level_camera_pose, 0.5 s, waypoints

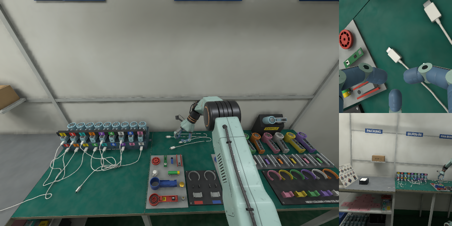R 64 658 602, -47 85 -22, 76 52 38, 25, tips 0 -20 133, 18 10 133, -18 10 133. Base. Camera 731, 0 59 81, 100 0 0
R516665400453585478576552538025t500500500i500500500m500500500 B500500500

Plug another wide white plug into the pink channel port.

R508682397451585483580552529020t500502500i498499499m502498499
